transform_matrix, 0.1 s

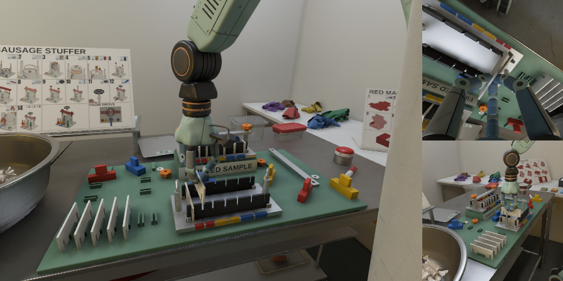R 351 128 973, 1 0 -100, 12 99 0, 2, tips 0 -11 147, 7 4 146, -7 5 146. Base. Camera -62 267 1225, 86 -36 -35, -38 -92 2
matrix: -0.992 0.124 0.006 0.351 0.124 0.992 -0.003 0.128 -0.006 -0.003 -1.000 0.973; gripper: 0.002; thumb: 0.000 -0.011 0.147; index: 0.007 0.004 0.146; middle: -0.007 0.005 0.146
base: 0.000 0.000 0.000

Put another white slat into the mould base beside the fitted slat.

matrix: -0.992 0.129 0.008 0.351 0.129 0.992 -0.012 0.128 -0.010 -0.011 -1.000 0.973; gripper: 0.000; thumb: 0.000 -0.001 0.143; index: 0.001 -0.003 0.142; middle: -0.001 -0.002 0.142
